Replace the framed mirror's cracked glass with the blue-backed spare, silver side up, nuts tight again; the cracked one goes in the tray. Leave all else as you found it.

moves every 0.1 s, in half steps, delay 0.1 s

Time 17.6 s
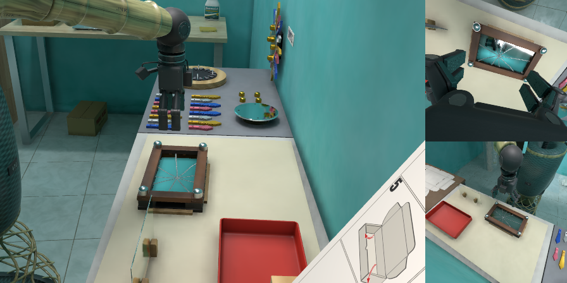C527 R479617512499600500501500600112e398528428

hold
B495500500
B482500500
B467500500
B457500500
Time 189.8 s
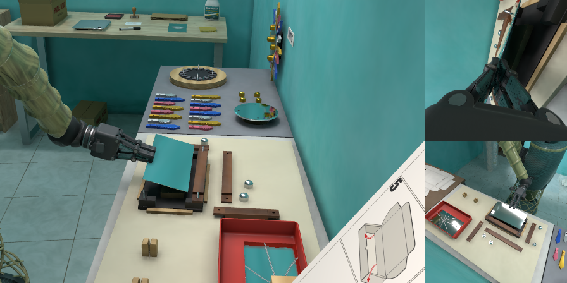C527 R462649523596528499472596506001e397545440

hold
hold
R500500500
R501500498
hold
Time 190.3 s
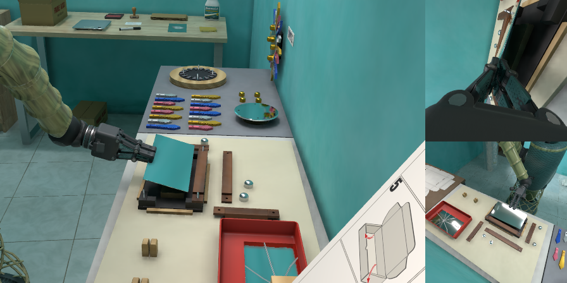C527 R462649523596528498472596505001e397545441

hold
hold
R502508501
R503518502
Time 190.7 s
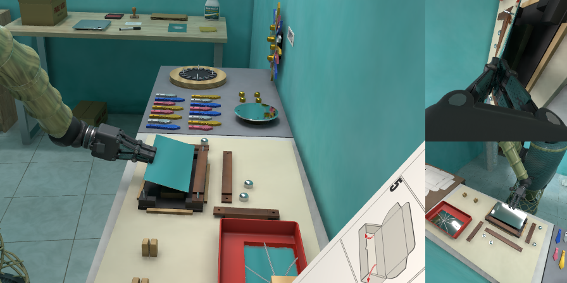C527 R462649522596528498472596506001e397545440

R505520503
R504518500
R503512499
R503510499
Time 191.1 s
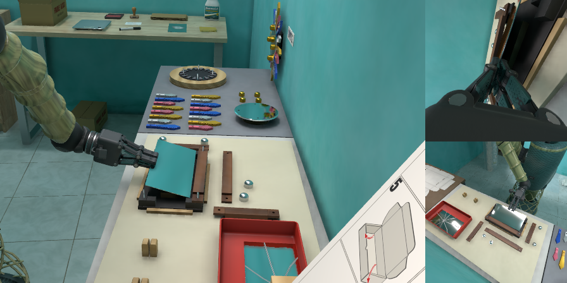C527 R463653522596528498472596506001e400548442

R501506498
R499502495
R499500495498500499500
R498502499496500500500
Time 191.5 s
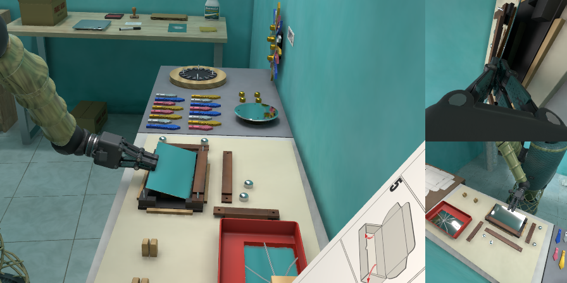C527 R464654522596528499473596505001e401549442

R499504502493500500500
R501504503493502500500
hold
R500500500498500499500
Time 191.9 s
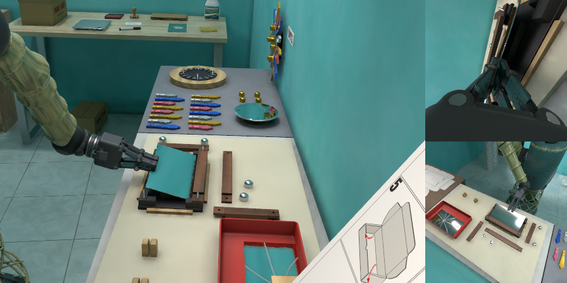C527 R464655522596528497472596501001e401548444

hold
hold
R503500502
R508502502
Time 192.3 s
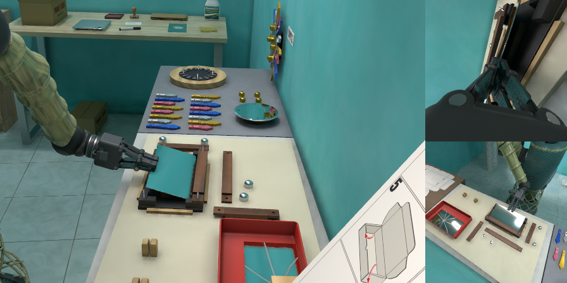C527 R464655522596528498472596501001e401548444

R511504502
R512502500
R511500502
R509500501
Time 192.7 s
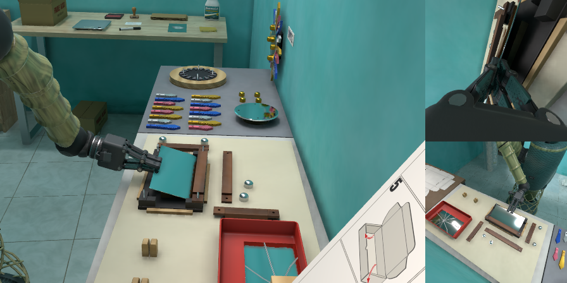C527 R466656522596528497472596501001e402549445

hold
R504498500
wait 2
R500500500
hold
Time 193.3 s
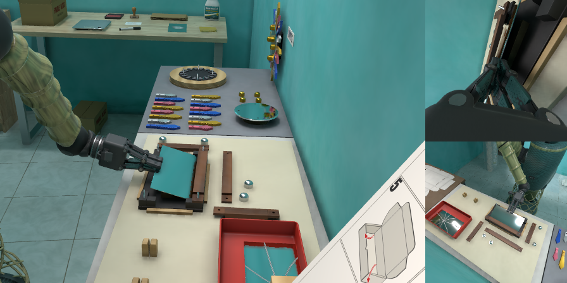C527 R466656522596528497472596501001e402549445

R500500500500500500500
hold
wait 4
R500500500500500500510
R500500500500500500507
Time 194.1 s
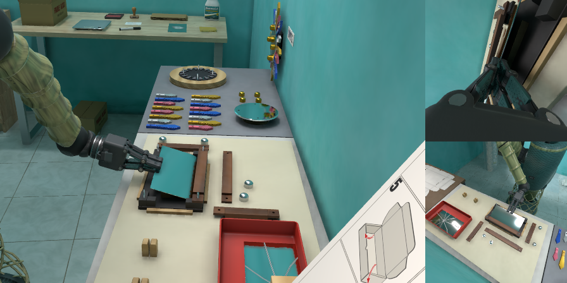C527 R466656522596528497472596501001e402549445

hold
hold
hold
R500502500
R502508501
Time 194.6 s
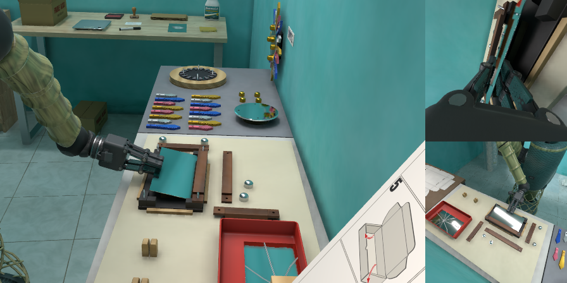C527 R466656522596528497472596501013e402549445

R502514501501500498500
R499516502
R497516501
R497512501
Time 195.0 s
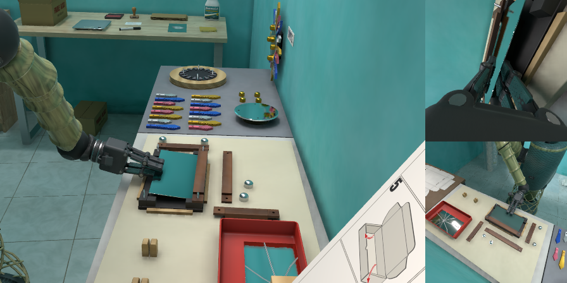C527 R467659522596527497473596501013e404551446

R498508499
R500506500
R488504500
R471500501500500500507
